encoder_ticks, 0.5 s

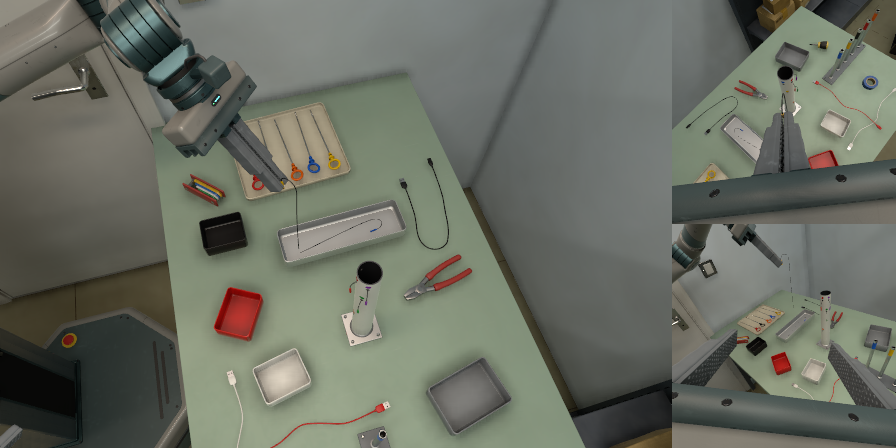R joints 8 65 57 134 -58 86 22, 371 -366 483, 60 69 -41, 62 -72 -31, 128. L joints 99 19 -65 96 -99 88 36, 666 -43 458, 43 -38 -82, -66 -75 0, 2. Torso joints 720. Camera 644 -453 1063, 13 46 -88, 96 -27 0
2137,2792,2695,3574,1385,3031,2303,128,3179,2261,1305,3138,919,3053,2456,2,720

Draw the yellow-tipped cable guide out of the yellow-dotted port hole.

2137,2792,2695,3574,1385,3030,2302,128,3135,2300,1258,3243,821,3068,2643,0,720
